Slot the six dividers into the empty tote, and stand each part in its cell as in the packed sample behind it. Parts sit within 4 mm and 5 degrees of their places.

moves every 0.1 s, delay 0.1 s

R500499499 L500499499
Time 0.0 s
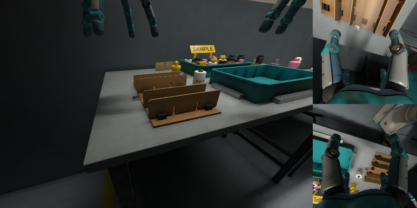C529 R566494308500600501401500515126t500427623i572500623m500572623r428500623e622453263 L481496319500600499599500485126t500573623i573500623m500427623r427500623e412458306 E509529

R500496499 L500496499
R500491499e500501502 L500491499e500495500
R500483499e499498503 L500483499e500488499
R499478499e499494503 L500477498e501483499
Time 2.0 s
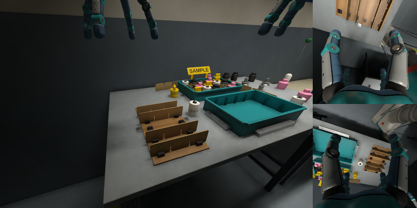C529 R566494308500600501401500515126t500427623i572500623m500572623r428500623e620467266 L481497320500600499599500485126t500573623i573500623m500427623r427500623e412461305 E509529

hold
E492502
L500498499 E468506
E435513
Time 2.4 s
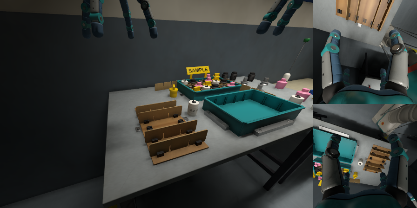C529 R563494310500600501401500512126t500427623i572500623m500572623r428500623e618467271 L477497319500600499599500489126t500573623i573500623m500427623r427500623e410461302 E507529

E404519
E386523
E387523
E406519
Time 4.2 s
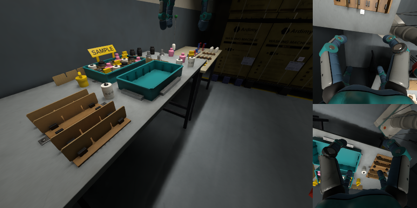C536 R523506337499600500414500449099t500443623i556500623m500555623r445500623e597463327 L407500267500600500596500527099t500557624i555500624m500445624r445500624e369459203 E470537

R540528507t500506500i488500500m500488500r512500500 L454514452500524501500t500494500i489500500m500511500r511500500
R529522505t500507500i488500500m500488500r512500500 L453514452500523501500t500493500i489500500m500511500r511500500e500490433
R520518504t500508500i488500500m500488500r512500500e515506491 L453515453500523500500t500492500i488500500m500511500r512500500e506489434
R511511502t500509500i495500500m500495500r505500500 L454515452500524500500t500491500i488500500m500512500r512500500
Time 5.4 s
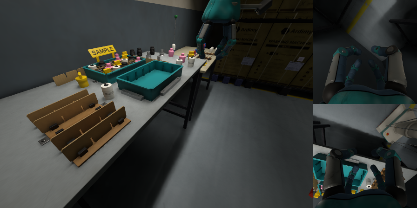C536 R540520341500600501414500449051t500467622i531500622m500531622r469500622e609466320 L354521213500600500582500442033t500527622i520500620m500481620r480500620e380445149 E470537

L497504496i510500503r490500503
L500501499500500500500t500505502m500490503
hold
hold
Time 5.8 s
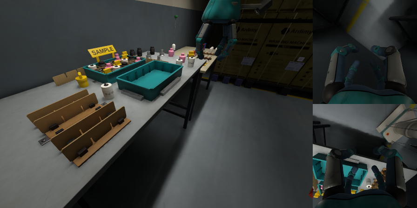C536 R540520341500600501414500449056t500465623i534500623m500534623r466500623e609466320 L353523211500600500581500441044t500529623i528500623m500471623r472500623e380445149 E470537

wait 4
R501498499 L500498499
hold
hold
R500498499
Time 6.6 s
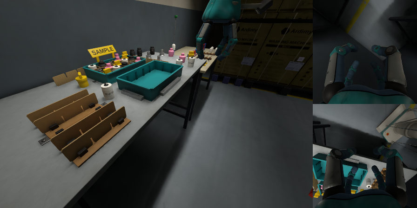C536 R540520341500600501414500449056t500465623i534500623m500534623r466500623e609466320 L353523211500600500581500441045t500529623i529500623m500471623r471500623e380445148 E470537

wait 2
B500500499
B500500497
B500500494
B500500491
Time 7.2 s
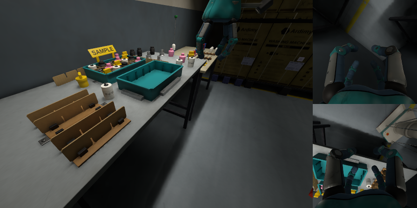C536 R540520341500600501414500449056t500465623i534500623m500534623r466500623e610466320 L352523211500600500581500441045t500529623i529500623m500471623r471500623e380445149 E470537

L501498499 B500500489
B500499487
B500499486
B500498485
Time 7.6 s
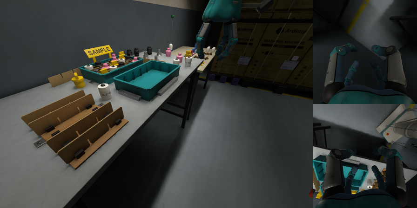C536 R540520341500600501414500449056t500465623i534500623m500534623r466500623e610466320 L353522211500600500581500442045t500529623i529500623m500471623r471500623e380445149 E470537

B500498484
B500497482
B500497482
B500496482
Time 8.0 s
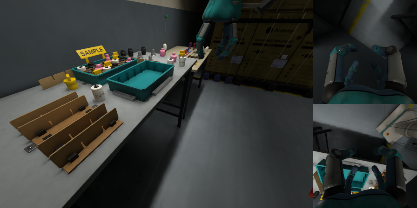C536 R540520341500600501414500449056t500465623i534500623m500534623r466500623e610466320 L353522211500600500581500441046t500529623i529500623m500471623r471500623e380445149 E470537

B500495482
B500495481
B500494482
B500493482
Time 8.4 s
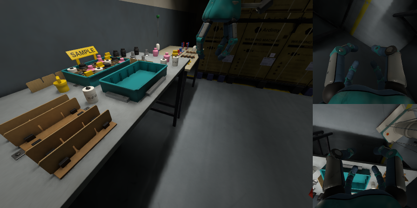C536 R540520341500600500414500449056t500465623i534500623m500534623r466500623e610466320 L353523211500600500581500441046t500529623i529500623m500471623r471500623e380445149 E470537

L501499499 B501493482
B501492482
B501491485
B501491486
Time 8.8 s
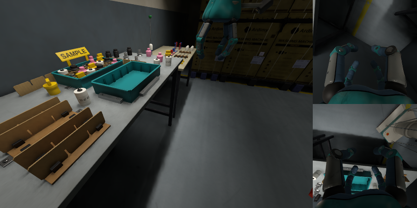C536 R540520341500600500414500449056t500465623i534500623m500534623r466500623e610466319 L353523211500600500581500441046t500529623i529500623m500471623r471500623e380445149 E470537

B501490489
B501490491
B501489492
B501489494
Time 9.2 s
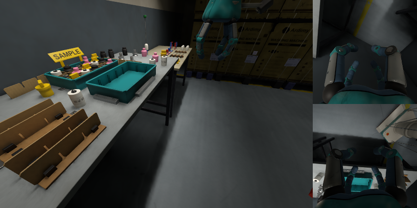C536 R540520341500600500414500449056t500465623i534500623m500534623r466500623e610466320 L353523211500600500581500441046t500529623i529500623m500471623r471500623e380445149 E470537

hold
hold
hold
hold
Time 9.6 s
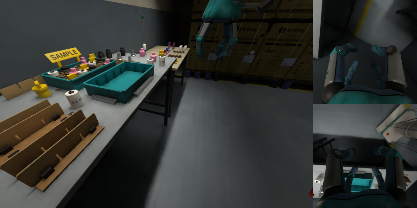C536 R540520341499600501414500449056t500465623i534500623m500534623r466500623e609466320 L353523211500600500581500442046t500529623i529500623m500471623r471500623e380445149 E470537

B500500500
hold
hold
hold
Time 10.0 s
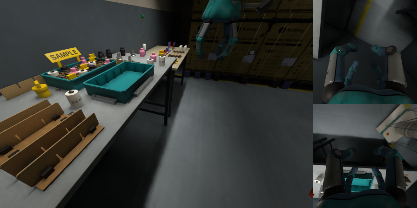C536 R540520341500600501414500449056t500465623i534500623m500534623r466500623e609466320 L353523211500600500581500441046t500529623i529500623m500471623r471500623e380445149 E470537

hold
hold
hold
hold
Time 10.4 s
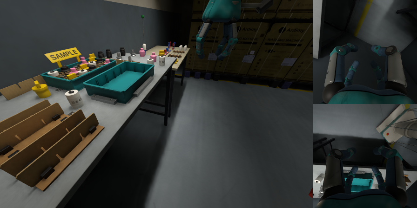C536 R540520341500600501414500449056t500465623i534500623m500534623r466500623e609466320 L353523211500600500581500441046t500529623i529500623m500471623r471500623e380445148 E470537

hold
hold
hold
hold
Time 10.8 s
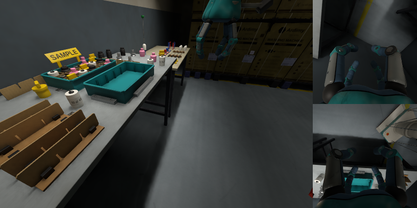C536 R540520341500600501414500449056t500465623i534500623m500534623r466500623e609466320 L353523211500600500581500441046t500529623i529500623m500471623r471500623e380445148 E470537

hold
hold
hold
L500498499500492500500
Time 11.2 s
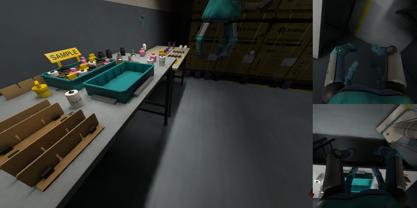C536 R540520341500600501414500449056t500465623i534500623m500534623r466500623e609466320 L353523211500600500581500441046t500529623i529500623m500471623r471500623e380445148 E470537

L500498499500483500500
L499498499500477500500
L499498499500473500500
L500497499500469500500
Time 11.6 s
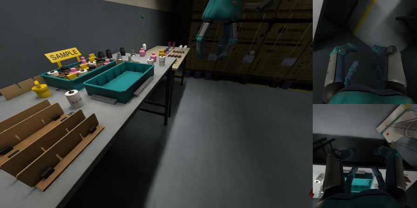C536 R540520341500600501414500449056t500465623i534500623m500534623r466500623e609466320 L352522211500600500594500465046t500529623i529500623m500471623r471500623e380445148 E470537

L500497499500467500500
L500498499501467500500
L499498499501466500500
L499498499500465500500
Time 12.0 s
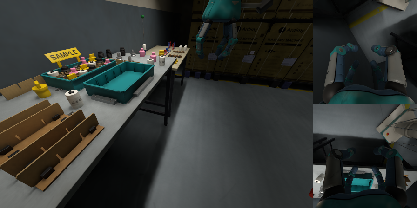C536 R540520341500600501414500449056t500465623i534500623m500534623r466500623e609466320 L352522211500600500599500513046t500529623i529500623m500471623r471500623e381445148 E470537

L500498499500465500500
L500498500500465500500
L500498499500465500500
L499498499500465500500
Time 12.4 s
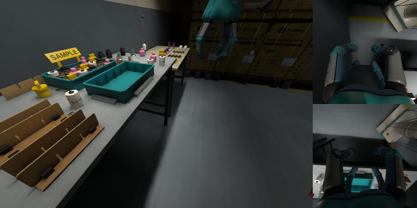C536 R540520341500600501414500449056t500465623i534500623m500534623r466500623e609466320 L352521211500600500580500561046t500529623i529500623m500471623r471500623e381445148 E470537

L499498499500465500500
L500498499501465500500
L500498499501465500500
L500498499500465500500
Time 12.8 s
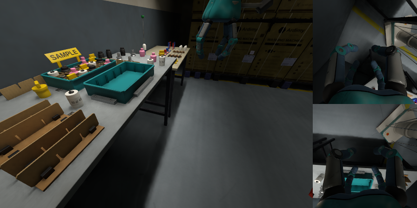C536 R540520341500600501414500449056t500465623i534500623m500534623r466500623e609466320 L351521210500600500539500592046t500529623i529500623m500471623r471500623e381444148 E470537

L500498499500465499500
L499499499500465499500
L499499499500464500500
L500498499500465500500
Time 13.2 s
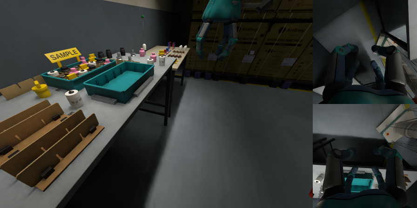C536 R540520341500600501414500449056t500465623i534500623m500534623r466500623e609466320 L351521210500600500487500599046t500529623i529500623m500471623r471500623e381444148 E470537

L500498499500465500500
L499499499500465500500
L499500499500465500500
L499499499500465500500
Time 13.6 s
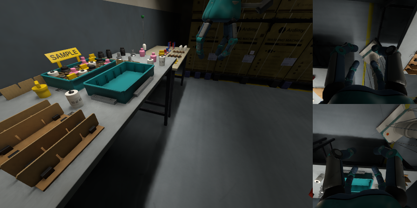C536 R540520341500600501414500449056t500465623i534500623m500534623r466500623e609466320 L351521210500600500444500583046t500529623i529500623m500471623r471500623e381444148 E470537

L500499499500465500500
L500500499500465500500
L500500499500465500500
L500500500501465500500
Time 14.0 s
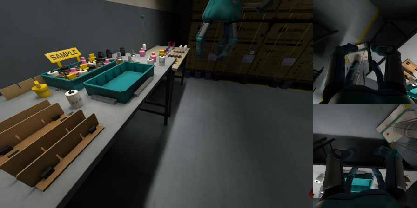C536 R540520341500600501414500449056t500465623i534500623m500534623r466500623e609466320 L350521210500600500408500539046t500529623i529500623m500471623r471500623e381444148 E470537

L500500500501464500500
L500500499500465500500
L500500499500465500500
L500500499500465500500
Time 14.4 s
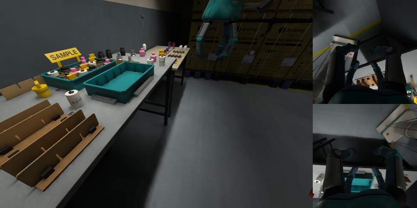C536 R540520341500600501414500449056t500465623i534500623m500534623r466500623e609466320 L350522210500600500401500487046t500529623i529500623m500471623r471500623e381444148 E470537

L500499499500465500500
L500499499500466500500
L500500500500468500500
L500500500500469500500
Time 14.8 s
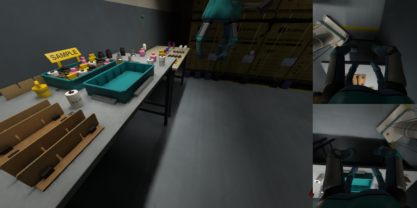C536 R540520341500600501414500449056t500465623i534500623m500534623r466500623e609466320 L350522210500600500420500440046t500529623i529500623m500471623r471500623e381444148 E470537

L500500499500470500500
L500500499500474500500
L501500499500478500500
L501500499500482500500
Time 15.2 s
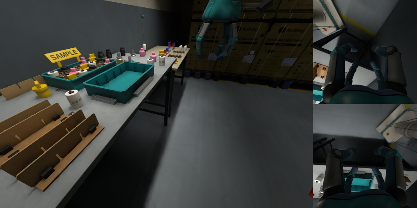C536 R540520341500600501414500449056t500465623i534500623m500534623r466500623e609466320 L350522210500600500451500413046t500529623i529500623m500471623r471500623e380445149 E470537

L500500500501486500500
L500500500501490500500
L500499499500493500500
hold
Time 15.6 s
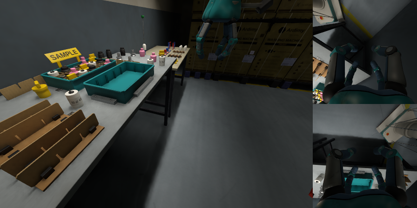C536 R540520341500600501414500449056t500465623i534500623m500534623r466500623e609466320 L350523210500600500469500405046t500529623i529500623m500471623r471500623e381445149 E470537

L500499500500499500500
hold
hold
hold
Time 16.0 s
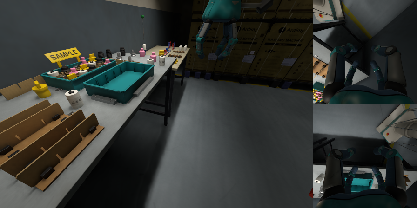C536 R540520341500600501414500449056t500465623i534500623m500534623r466500623e609466320 L350523210500600500471500404046t500529623i529500623m500471623r471500623e380445149 E470537

B498500497
B493500488
B485500474
L502498498 B477501459
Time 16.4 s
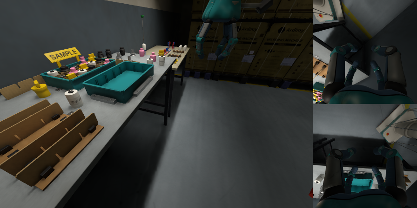C537 R540520341500600500414500449056t500465623i534500623m500534623r466500623e611466318 L350523210500600500471500404046t500530623i529500623m500471623r471500623e381445148 E470537

R503498496 B470500445
R503498498 L501498499 B464500434
L500499501 B459499421
R501499500 B456500411
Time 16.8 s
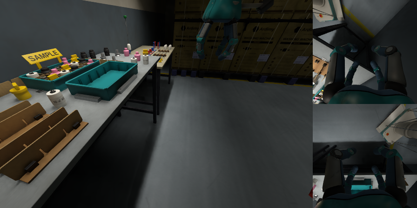C536 R540520341500600501414500449056t500465623i534500623m500534623r466500623e613465316 L350523210500600500471500404046t500530623i529500623m500471623r471500623e380445149 E470537

L500499500500501500500 B454499404
L500499501 B453498399
R500499500 B455498398
B457497400
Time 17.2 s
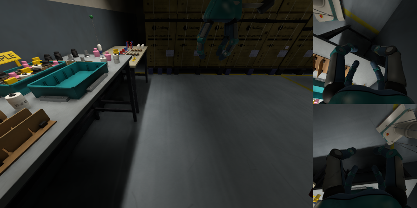C536 R540520341499600501414500449056t500465623i534500623m500534623r466500623e614465316 L350523210500600500470500405046t500530623i529500623m500471623r471500623e379446151 E470537

B461497407
B466495416
B472495428
L499499500 B479494440
